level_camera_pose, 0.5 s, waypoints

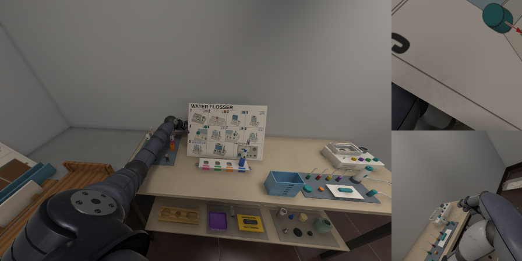R 550 278 -127, -14 21 97, 99 -3 15, 96, tips 15 -12 123, 21 106 124, 4 106 125, -13 107 122, -28 104 102. L -19 543 699, 17 97 20, -70 26 -66, 10, tips 15 -28 124, 16 -62 126, 6 -44 68, -9 -40 60, -21 -40 54. Base. Head 36 36. Camera 568, 0 59 81, 100 0 0
R638569218486521597599497515096t500500500i500500500m500500500r500500500l500500500 L495636425517597520430526434010t500500500i500500500m500500500r500500500l500500500 B500500500 E500500

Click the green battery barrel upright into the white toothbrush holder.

L494631424517597520430526434000t502483494i502517494m500500496r499498496l500499497
